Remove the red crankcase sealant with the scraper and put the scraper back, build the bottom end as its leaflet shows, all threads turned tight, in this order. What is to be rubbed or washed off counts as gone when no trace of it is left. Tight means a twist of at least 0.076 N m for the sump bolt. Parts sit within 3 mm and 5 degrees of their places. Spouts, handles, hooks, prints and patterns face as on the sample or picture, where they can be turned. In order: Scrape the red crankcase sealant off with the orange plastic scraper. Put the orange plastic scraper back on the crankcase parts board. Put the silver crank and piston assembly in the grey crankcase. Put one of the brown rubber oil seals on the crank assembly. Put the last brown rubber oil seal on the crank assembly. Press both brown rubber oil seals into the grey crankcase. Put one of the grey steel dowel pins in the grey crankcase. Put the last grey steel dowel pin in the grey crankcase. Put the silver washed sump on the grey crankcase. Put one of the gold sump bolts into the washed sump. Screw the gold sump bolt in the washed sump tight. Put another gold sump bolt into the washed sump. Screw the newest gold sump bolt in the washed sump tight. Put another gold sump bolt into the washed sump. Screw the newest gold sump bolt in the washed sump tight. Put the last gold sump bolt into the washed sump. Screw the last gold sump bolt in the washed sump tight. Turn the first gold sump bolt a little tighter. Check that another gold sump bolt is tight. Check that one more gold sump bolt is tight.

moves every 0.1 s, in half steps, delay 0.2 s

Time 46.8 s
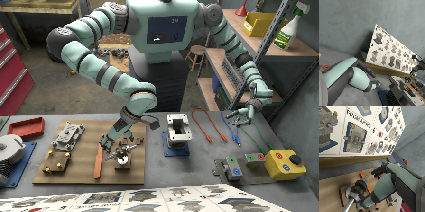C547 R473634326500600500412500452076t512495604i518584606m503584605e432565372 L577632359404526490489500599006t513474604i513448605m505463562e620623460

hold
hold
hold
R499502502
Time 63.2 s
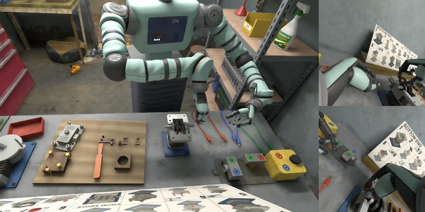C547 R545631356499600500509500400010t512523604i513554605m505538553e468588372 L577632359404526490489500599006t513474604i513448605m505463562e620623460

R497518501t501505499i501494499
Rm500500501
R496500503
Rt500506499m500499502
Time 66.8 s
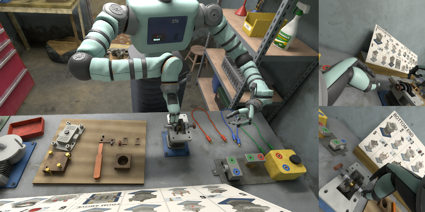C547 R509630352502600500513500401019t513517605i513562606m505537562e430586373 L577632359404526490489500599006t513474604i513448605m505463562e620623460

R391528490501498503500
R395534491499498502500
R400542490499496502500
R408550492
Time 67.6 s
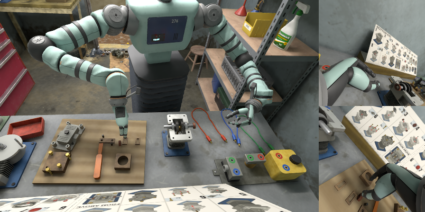C547 R468649347501600500517500401019t513517605i513562606m505537562e395585395 L576632359404526490489500599006t513474604i513448605m505463562e620623460

R493532501
R499516502
R501506503
hold
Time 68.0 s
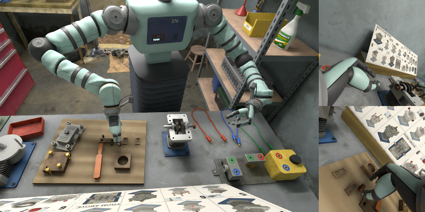C547 R465657347500600500518500402019t513517605i513562606m505537562e395589396 L576632359404526490489500599006t513474604i513448605m505463562e620623460

hold
R499496502
R499498502
R499504502500502500500
R501510503
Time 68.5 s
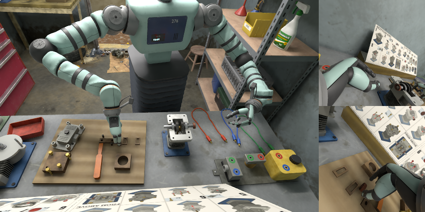C547 R465658347500600500518500402019t513517605i513562606m505537562e395589396 L576632359404526490489500599006t513474604i513448605m505463562e620623460

R501518503500502500500
R500524500500504500500t500504500i500495500
R499520502t500506500i500493500
R499510502i500493500
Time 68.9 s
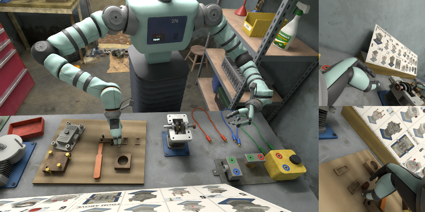C547 R466662347500600500516500401018t513518605i512561606m505537562e396592396 L576632359404526490489500599006t513474604i513448605m505463562e620623460

R501502503t500505500i500493500
Rt500501499i500497499
Rt500505498i501493498m500500499
Rt501510497i502489496m500500497
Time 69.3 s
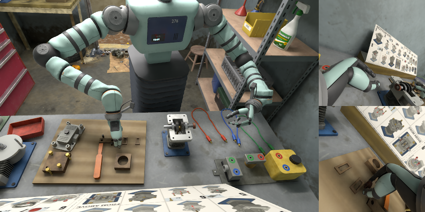C547 R465663347500600500515500401011t512522605i512555606m506537562e396593396 L576632359404526490489500599006t513474604i513448605m505463562e620623460

Rt501514496i502487496
Rm500500497
Ri502489497m500500497
R499490502
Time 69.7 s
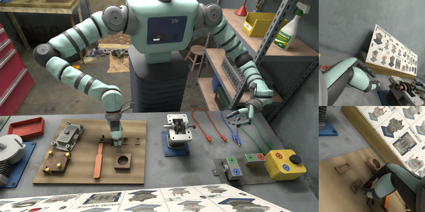C547 R466664347500600500515500401010t512523604i513554605m506537559e396594396 L576632359404526490489500599006t513474604i513448605m505463562e620623460

R501482503m500500497
R503466502
R508452502
R523438504500502500500t502512497m500500498
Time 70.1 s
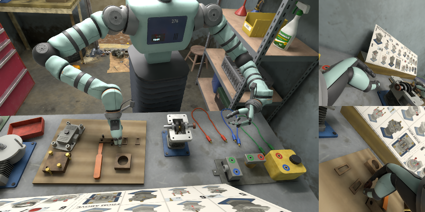C547 R466660347500600500515500401010t512523604i513554605m506537556e396591396 L576632359404526490489500599006t513474604i513448605m505463562e620623460

R540426506
R561426509500504500500
R577430511i501488496m500501498e555498451
R590438511500504500500e572500442
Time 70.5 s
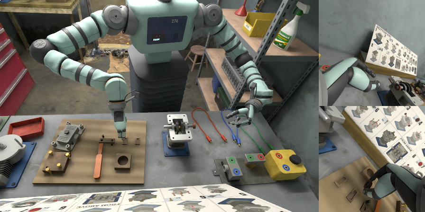C547 R477644348500600500513500401010t513523604i513554605m506537554e400588391 L576632359404526490489500599006t513474604i513448605m505463562e620623460

R598450514
R600466515500502500500
R592480512500502500500
R571498512500502500500
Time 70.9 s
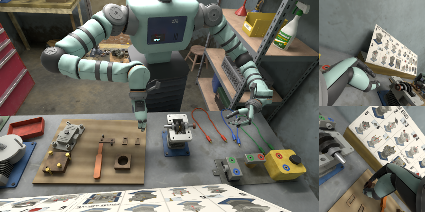C547 R495635351500600500511500401010t513523604i513554605m506538553e417589379 L576632359404526490489500599006t513474604i513448605m505463562e620623460

R548510509
R524514506
R507512504
R499506502
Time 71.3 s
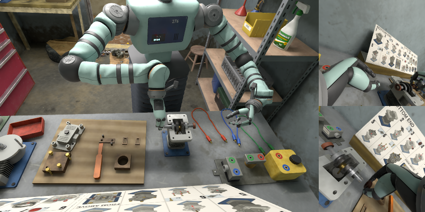C547 R507637352500600500510500401010t513523604i513554605m506538553e429592375 L577632359404526490489500599006t513474604i513448605m505463562e620623460

hold
hold
R502498501499500497500t501514496i503486495
R506498501500500496500t501518495i503482494
R510496503t501518494
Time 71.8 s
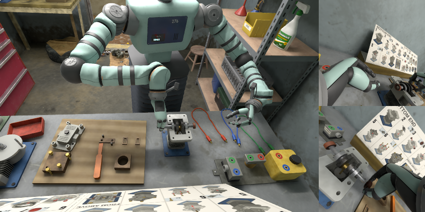C547 R507638352500600500510500401010t513523604i513554605m506538553e429593375 L576632359404526490489500599006t513474604i513448605m505463562e620623460

R512496502501498498500
R514498503i503482493
R514498503
R514498503
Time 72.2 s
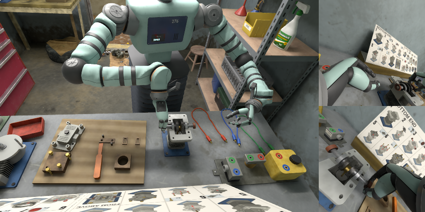C547 R510638352502600501511500401010t512524604i513554605m506538553e431594375 L576632359404526490489500599006t513474604i513448605m505463562e620623460

R511496504
R509496505t506519494
hold
Rt508519495
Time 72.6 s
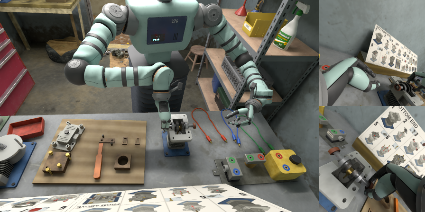C547 R512638352502600501511500401010t508523604i513553605m506538553e433594374 L576632359404526490489500599006t513474604i513448605m505463562e620623460

hold
Rt506514496i502486495
R496496503t502505499i501495499
R490498501t499500500i500501500 L499498502t500497500i500502500
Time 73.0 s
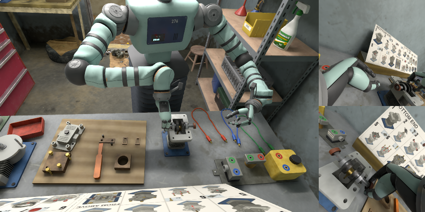C547 R512638352502600501511500401010t510523604i513554605m506538553e433594374 L576632359404526490489500599006t513474604i513448605m505463562e620623460

Rt498499500i500501500 L495500502499500502500t500495499i500504499
R495496502499500497500t498498500i500501500 L483500502500500504500t501485495i502514495m500500498
R490496501500500488500t499497500i500501500 L469504499498498508500t500497499i500502499m500501500
R484498500502502476500t500495500i500505500m500500501 L457510499498498512500t501490497i501509497m500500498
